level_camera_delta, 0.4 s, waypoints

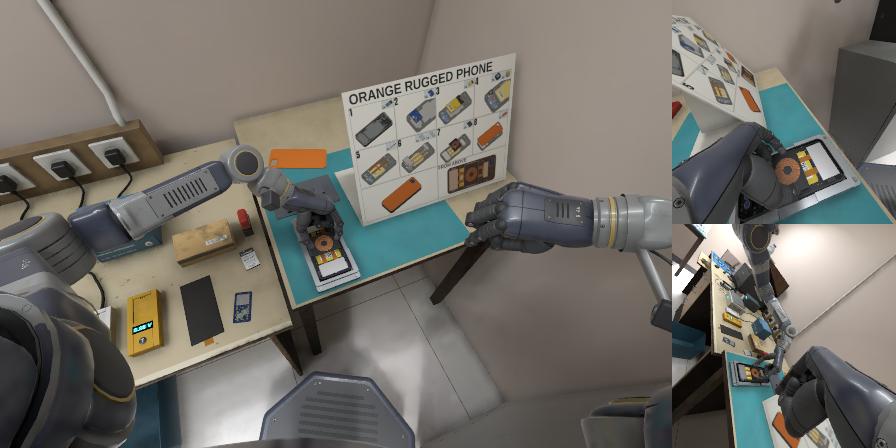R 204 381 226, -37 89 27, -88 -43 20, 0, tips 21 44 80, 17 48 124, 6 43 74, -10 40 66, -22 39 60. L -27 564 336, 17 91 -39, -92 1 -38, 29, tips 15 -17 125, 15 -77 125, 6 -44 63, -10 -42 56, -22 -41 51. Base. Head 6 56. Camera 603, 0 83 56, 100 0 0

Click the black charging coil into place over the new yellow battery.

R500500500t500500500i500500500m500499500r500500500l500500500 L499512500500498500485t500488498i501512498m500500500r500500500l500500500 B500500500 E499500
